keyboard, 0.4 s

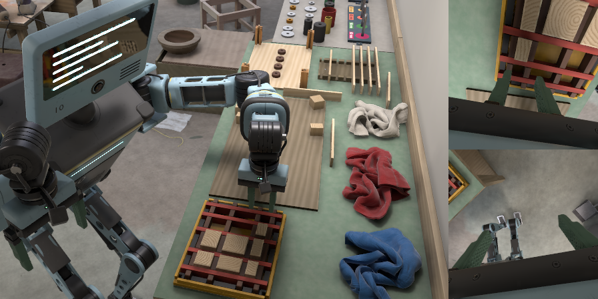R -308 658 566, 0 100 0, -60 0 -80, 110. L 87 832 828, 1 100 -1, -97 1 26, 39. Base. Camera 930, 0 62 78, 100 1 0

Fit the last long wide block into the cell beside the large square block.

L> d1 r4 w85 e1 z29
